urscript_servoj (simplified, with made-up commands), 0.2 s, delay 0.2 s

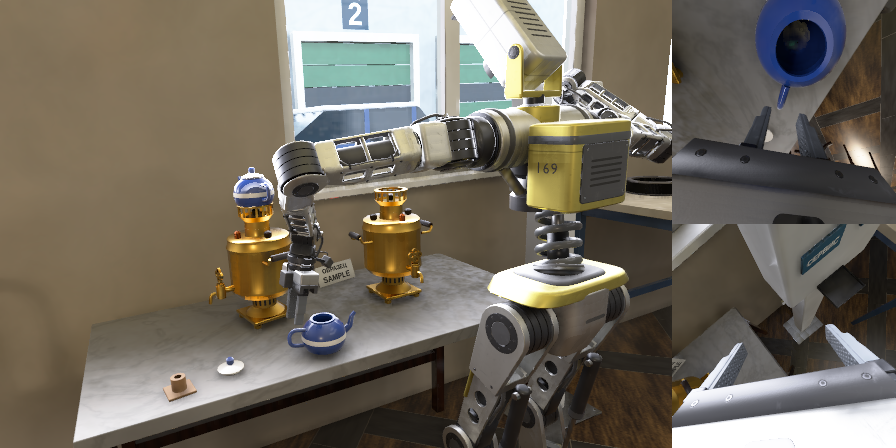R joints -10 77 48 122 -111 107 45, 360 -484 462, 48 -29 -83, -52 -86 0, 110. L joints 75 80 -113 103 -115 61 -54, 328 463 107, 0 21 -98, -100 -3 0, 36. Torso joints 453. Base. Camera -643 836 565, 87 -45 -22, -47 -88 -6
right: servoj([-0.1772, 1.3451, 0.8371, 2.1339, -1.9357, 1.8639, 0.7935])
right: rq_move(0)
left: servoj([1.3174, 1.3973, -1.9769, 1.8063, -2.0098, 1.0623, -0.9357])
left: rq_move(171)
set_torso([0.453])
set_base([0.000, 0.000, 0.0000])

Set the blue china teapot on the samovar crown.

left: servoj([1.2244, 1.3032, -2.0041, 1.6765, -2.0317, 0.9290, -0.9695])
set_base([0.000, 0.000, -0.0001])
